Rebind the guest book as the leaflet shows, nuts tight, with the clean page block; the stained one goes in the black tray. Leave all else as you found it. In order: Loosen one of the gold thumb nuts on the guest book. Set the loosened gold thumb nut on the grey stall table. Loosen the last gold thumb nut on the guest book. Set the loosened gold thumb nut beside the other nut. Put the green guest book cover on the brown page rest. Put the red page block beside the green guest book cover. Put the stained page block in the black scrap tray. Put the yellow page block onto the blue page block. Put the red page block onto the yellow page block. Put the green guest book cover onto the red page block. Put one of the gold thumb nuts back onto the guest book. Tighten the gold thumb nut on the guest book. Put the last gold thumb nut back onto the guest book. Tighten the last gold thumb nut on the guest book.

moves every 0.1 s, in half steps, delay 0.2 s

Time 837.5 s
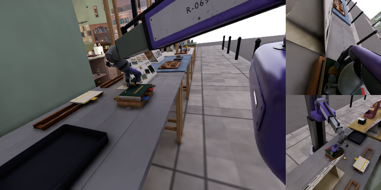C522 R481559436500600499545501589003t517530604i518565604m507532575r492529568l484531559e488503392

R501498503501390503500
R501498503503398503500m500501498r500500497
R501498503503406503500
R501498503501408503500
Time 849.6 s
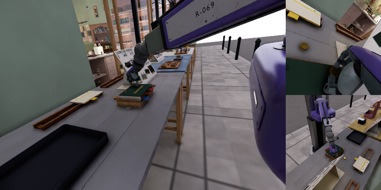C522 R480559437502600500423501564003t518530604i518564605m507532576r492529570l484530560e516503403

R497498503498384504500
R497500501497384503500m500500497r500500496l500501499
R497500501497384501500
R497498501497384501500
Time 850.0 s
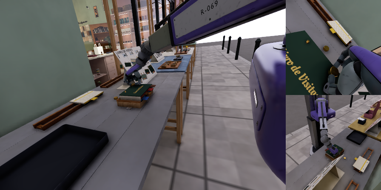C522 R480559437501600501401501487003t518530604i518564605m507532572r492528567l483531558e516504424

R496498498497382501500
R496500498497382501500
R499500497496386498500
R499498497496394498500
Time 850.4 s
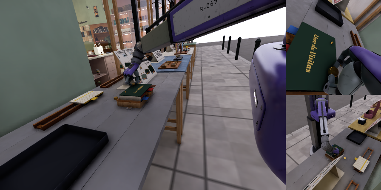C522 R480559437500600501445501417003t518530604i518564605m507532571r492528565l483531557e501504440

R498498499496436498500
hold
hold
Rt500509496m500501499
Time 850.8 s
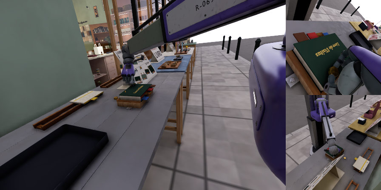C522 R479559436499600500501500400003t518530604i518564605m507532571r492528565l483531557e488505443

R500498500500502500500t500504498i501495498
R500498500500504500500t500499500i500501500m500500501r500500501
R500496500500508500500m500499501r500500501
R500496500500518500500r500500499
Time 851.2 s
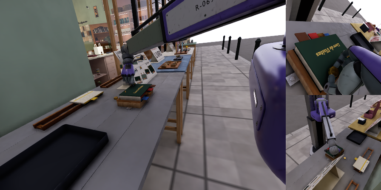C522 R479559436500600500500500400004t518530604i518565605m507532570r492528565l483531557e488505443

R500496500500556500500t500499500i500501500r500500499
R502496501500594500500t500498500
R504496502500612500500t499494501i499505500m500500502r500500501l500500501
R504496500500616500500t499495500i499505500m500502508r499501506l500500506
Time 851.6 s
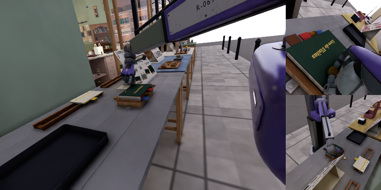C522 R479559437500600500462500408006t518528604i518567605m507531571r492528565l483531557e498504442

R504498500499618502500m499503510l500500505
R506498501501616503500t500500499i500501500m499504510r500500506l500501509
R505498498502614501500m499503508r500500505l500501505
R505498498502614501500m500501505r500501503
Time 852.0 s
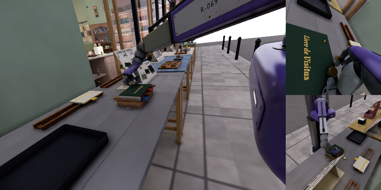C522 R479559437501600499405501469015t517523604i517572605m506534580r492529572l483531563e514503428

R505498498504618502500m500501503r500501502l500501502
R503498497504616500500m500501502r500501502l500501502
R504498495503606499500m500501502r500501502l500501502
R502496496504596500500l500501502
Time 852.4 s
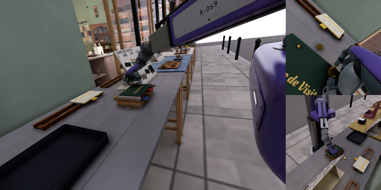C522 R480559437501600498414502551015t518524604i517572605m506536585r492530576l482532567e517503406

R502496496504594500500r499501501l500500502
R500498496503592499500l500500503
R501498498503594499500l500500501
R501498498503602497500l500500501
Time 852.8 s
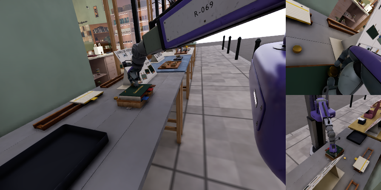C522 R481559436500600498467502594015t518524604i517572605m506536587r491531578l482532569e508502392

R501498498502612496500l500500501
R501498498502616496500
R501496498502608496500
R499496497502568496500
